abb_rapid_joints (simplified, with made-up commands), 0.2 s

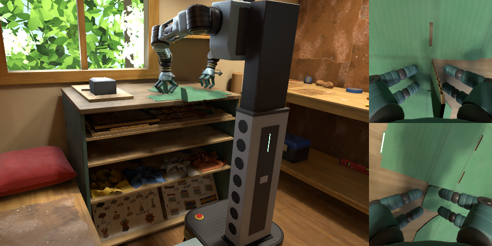R joints 71 23 -89 41 106 -75 -102, 568 -175 865, -15 34 -93, -38 84 37, 25, tips 19 -20 109, 19 20 109, -19 20 109, -19 -20 109. L joints 76 13 -103 50 90 -68 -50, 574 114 849, 1 -2 -100, -4 100 -2, 41, tips 19 29 113, 19 -28 113, -19 -28 113, -19 29 113. Torso joints 764. Base. Camera -917 883 1180, 82 -50 -29, -51 -86 4
T_ROB_R: MoveAbsJ [70.8,23.1,-89.4,41.2,106.1,-75.0,-101.8], v10, fine, tool0;
T_ROB_R: g_MoveTo 24.6;
T_ROB_R: Set_thumb [18.7,-20.5,109.0];
T_ROB_R: Set_index [18.6,20.4,109.2];
T_ROB_R: Set_middle [-18.6,20.4,109.0];
T_ROB_R: Set_ring [-18.6,-20.4,109.1];
T_ROB_L: MoveAbsJ [75.7,13.4,-102.8,50.1,90.1,-67.8,-49.6], v10, fine, tool0;
T_ROB_L: g_MoveTo 40.7;
T_ROB_L: Set_thumb [18.6,28.9,113.1];
T_ROB_L: Set_index [18.6,-27.9,112.6];
T_ROB_L: Set_middle [-18.6,-28.0,112.8];
T_ROB_L: Set_ring [-18.6,28.7,112.9];
Set_torso [763.9];
Set_base [0.0,0.0,0.0];

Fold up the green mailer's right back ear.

T_ROB_R: MoveAbsJ [70.7,21.5,-89.2,38.4,106.2,-75.5,-102.9], v60, fine, tool0;
T_ROB_R: g_MoveTo 24.9;
T_ROB_R: Set_thumb [18.7,-20.6,109.1];
T_ROB_R: Set_index [18.6,20.7,109.5];
T_ROB_R: Set_middle [-18.6,20.7,109.2];
T_ROB_R: Set_ring [-18.6,-20.7,109.2];
T_ROB_L: MoveAbsJ [74.8,11.6,-103.5,47.4,89.7,-67.7,-50.0], v60, fine, tool0;
T_ROB_L: g_MoveTo 47.3;
T_ROB_L: Set_thumb [18.6,29.0,113.2];
T_ROB_L: Set_index [18.6,-34.6,117.8];
T_ROB_L: Set_middle [-18.6,-34.9,116.8];
T_ROB_L: Set_ring [-18.6,28.8,112.5];
Set_torso [763.1];
